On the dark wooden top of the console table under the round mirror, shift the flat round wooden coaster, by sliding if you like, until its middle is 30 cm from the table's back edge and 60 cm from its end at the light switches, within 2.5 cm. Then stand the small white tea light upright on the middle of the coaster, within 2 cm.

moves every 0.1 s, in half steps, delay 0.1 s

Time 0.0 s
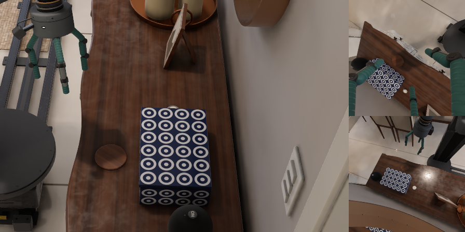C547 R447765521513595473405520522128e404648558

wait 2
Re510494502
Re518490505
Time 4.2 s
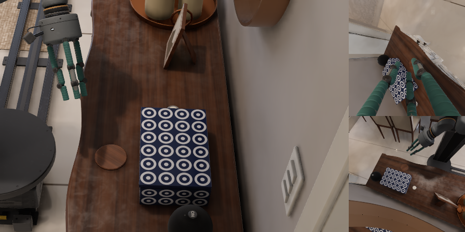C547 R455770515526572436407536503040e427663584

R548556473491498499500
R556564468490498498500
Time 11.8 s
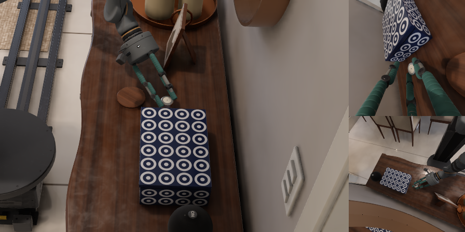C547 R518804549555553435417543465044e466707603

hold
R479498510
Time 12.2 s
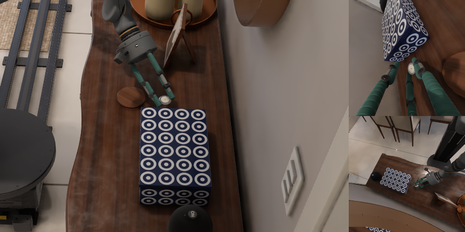C547 R513804551554553435416543465044e464706604

R426500533499506502500
R420504534499506502500
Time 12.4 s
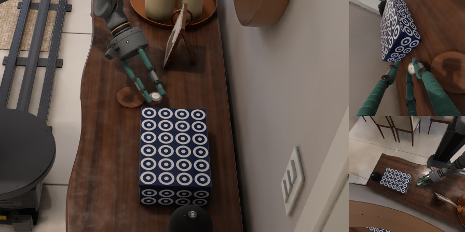C547 R507804554553554434416543467044e463706605

R421508533498506499500
R438516525
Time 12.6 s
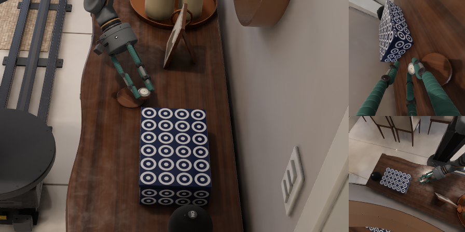C547 R498804557552554433415542468044e460706607

R461522517
R482524509
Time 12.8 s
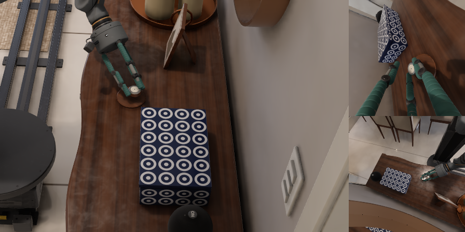C547 R492806560552553433415543469044e458708608

R493520503
R497512500
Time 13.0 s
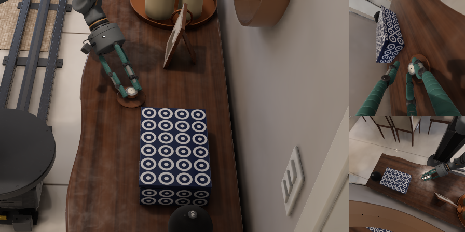C547 R491809561551553432415543469044e457711608

R500506500
R500502500502500501500
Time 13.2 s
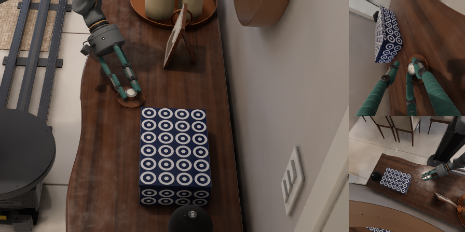C547 R491810561551553432415543469044e457712608

hold
hold
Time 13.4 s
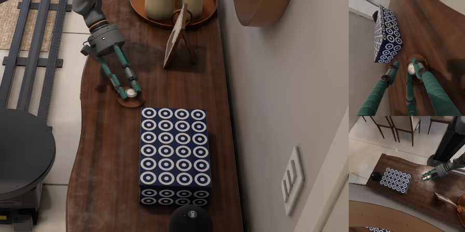C547 R491810561551553433415542469044e457712608

hold
R500500500500500500514
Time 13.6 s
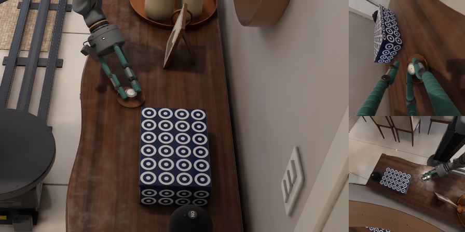C547 R491810561551554433415542469044e458712608

hold
hold
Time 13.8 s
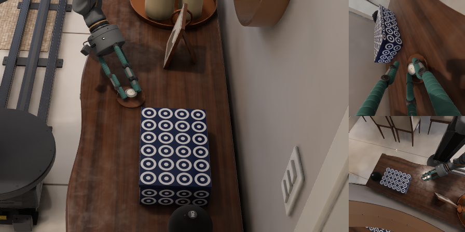C547 R491810561551554433415542469051e458712608

hold
hold
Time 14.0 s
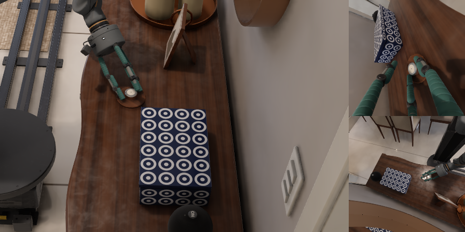C547 R491810561551554433415542469058e458712608

hold
R499496502500500500516
R497490505
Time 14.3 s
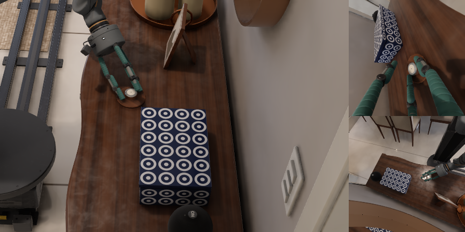C547 R491810561551554433415542469058e458712608

R493478510500500500531
R489466516
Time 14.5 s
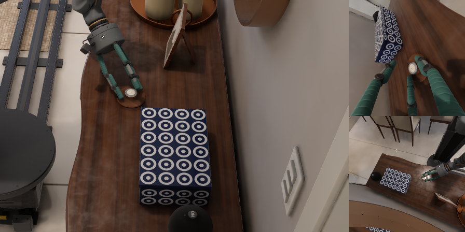C547 R490808562551554433415542469068e457711608

R482452522500500500540
R477440526498502499540
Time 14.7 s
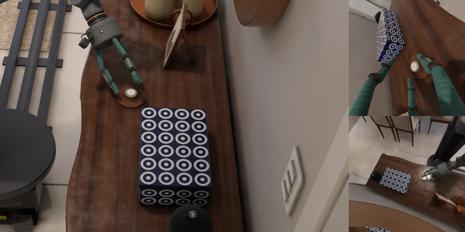C547 R488802564551554433415542469089e456704611

R478436528498502499539e476440534
R479438530e474438533
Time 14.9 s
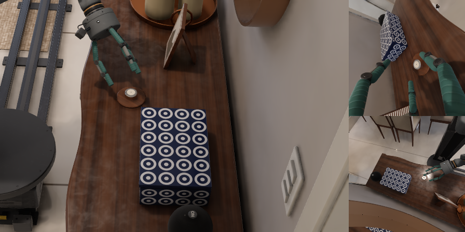C547 R486797567551554433415543469103e455701613

R483448525499500502500e481448528
R489464516
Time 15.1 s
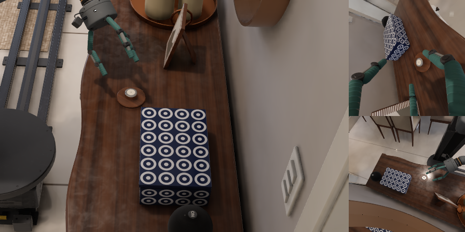C547 R484790570551554433415543469121e452694617

R494478508
hold
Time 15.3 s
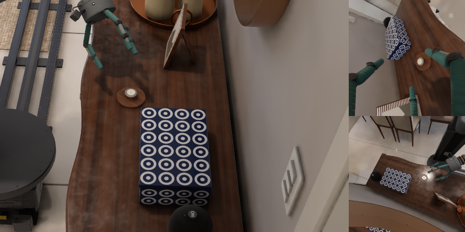C547 R483787572551554433415542469128e450689619

hold
hold
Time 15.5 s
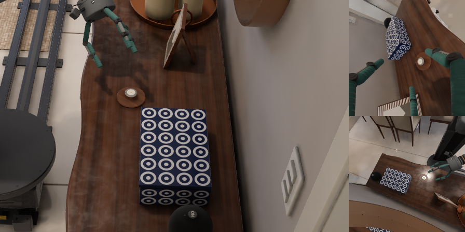C547 R482786572551554432415542469128e450688620

R500500500
hold
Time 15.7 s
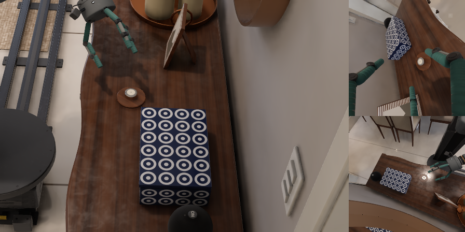C547 R483786572551554432415542469128e450688620

hold
hold
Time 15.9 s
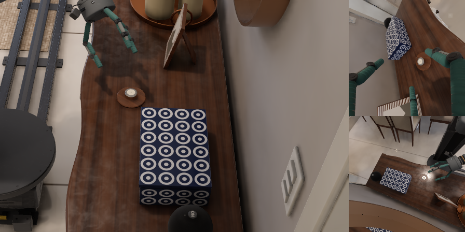C547 R482786572551553432415542469128e450688620

hold
hold
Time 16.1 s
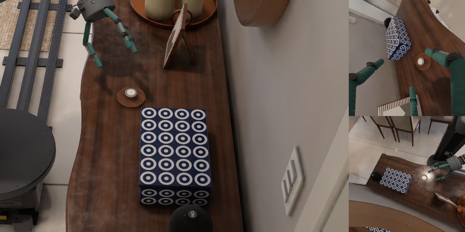C547 R482786572551554432415542469128e450688620

done
